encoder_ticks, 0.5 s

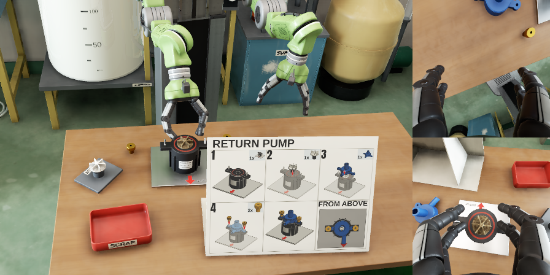R joints 5 -36 95 54 26 -90 116, 593 -241 1002, 60 -5 -80, -8 -100 1, 58, tips 18 -37 146, 18 37 147, -18 38 147, -18 -37 146. L joints -9 -8 85 38 67 -149 128, 521 102 986, 2 -11 -99, -57 -82 8, 126, tips 18 74 147, 18 -74 147, -18 -74 147, -18 74 147. Torso joints 722. Base. Camera 1516 -556 1833, -70 29 -65, 33 94 5
2102,1643,3129,2658,2349,1023,3370,58,18,-37,146,18,37,147,-18,38,147,-18,-37,146,1947,1953,3019,2486,2816,355,3505,126,18,74,147,18,-74,147,-18,-74,147,-18,74,147,722,0,0,2048

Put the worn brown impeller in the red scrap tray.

2064,1617,3088,2680,2230,1104,3478,56,18,-37,146,18,36,146,-18,36,146,-18,-36,146,1947,1953,3018,2486,2816,355,3504,126,18,74,147,18,-74,147,-18,-74,147,-18,74,147,722,0,0,2048
